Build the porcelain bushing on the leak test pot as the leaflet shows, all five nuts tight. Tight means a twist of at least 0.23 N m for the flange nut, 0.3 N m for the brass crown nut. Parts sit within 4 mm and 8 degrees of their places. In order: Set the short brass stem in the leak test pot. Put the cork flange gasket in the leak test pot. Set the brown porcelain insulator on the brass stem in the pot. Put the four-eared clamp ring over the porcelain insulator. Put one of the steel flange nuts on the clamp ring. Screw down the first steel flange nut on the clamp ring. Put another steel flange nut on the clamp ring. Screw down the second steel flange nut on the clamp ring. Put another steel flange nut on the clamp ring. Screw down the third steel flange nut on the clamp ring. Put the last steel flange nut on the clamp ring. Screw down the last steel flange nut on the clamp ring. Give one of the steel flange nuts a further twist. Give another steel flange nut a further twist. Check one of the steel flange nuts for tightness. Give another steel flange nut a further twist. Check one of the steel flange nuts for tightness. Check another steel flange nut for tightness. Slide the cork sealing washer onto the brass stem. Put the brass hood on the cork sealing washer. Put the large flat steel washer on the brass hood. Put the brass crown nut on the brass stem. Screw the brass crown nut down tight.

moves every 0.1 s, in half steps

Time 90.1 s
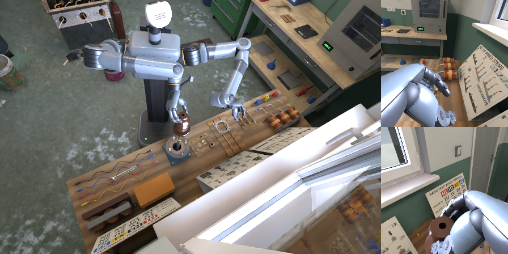C562 R519717376552577463443499418039t517518623i526574625m506573625r486543556e423664411 L610753404546576455430500429015t517475624i525432625m506456575r487460567e601692484

R499532497
R499542502
R498548503
R496546502
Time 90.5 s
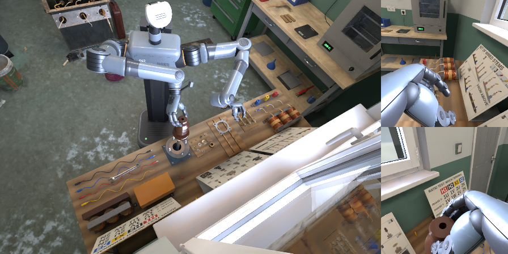C562 R519726375551577462443497418039t517518623i526574625m506573625r486543556e425666409 L610753404546577455430500429015t517475624i525432625m506456575r487460567e601692484

R496540502
R498530503t507538488
R499514504
hold
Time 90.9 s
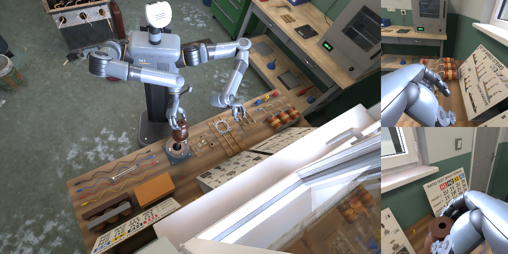C562 R519734375551577462443497418039t519517624i526574625m506572625r486543556e427669407 L610753404546577455430500429015t517475624i525432625m506456575r487460567e601692484

R498496503
hold
Rt504539487
R499494502
